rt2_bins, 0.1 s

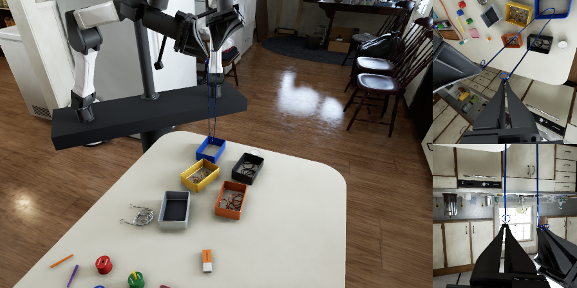R 441 97 397, 49 80 -34, -83 55 11, 3. L 397 155 405, 65 -20 -74, -45 68 -58, 3. Camera 1220 -210 679, -74 33 -59, 40 92 2

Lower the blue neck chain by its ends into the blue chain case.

0 128 128 128 128 128 128 250 128 128 128 128 128 128 251
